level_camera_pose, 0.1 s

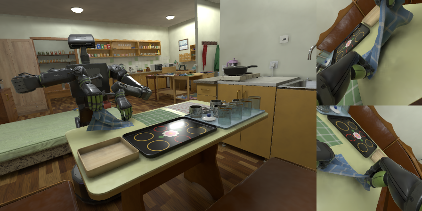R -338 201 869, 4 100 -5, 74 -6 -67, 0, tips 16 38 125, 23 50 126, 4 47 126, -13 47 122, -28 49 110. L -238 313 991, 2 100 -4, -48 4 88, 0, tips 14 -46 125, 23 -49 125, 3 -47 125, -12 -47 122, -28 -49 110. Base. Camera 328, -2 23 97, 100 7 0
R416550467504600495574494433000t500500500i500500500m500500500r500500500l500500500 L440578498502600496452504588000t500500500i500500500m500500500r500500500l500500500 B500500500

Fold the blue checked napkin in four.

R415550467504600495574494433000t501520493i497489496m501494497 L441579498502600497452504588000t503482493i497510496m501505498
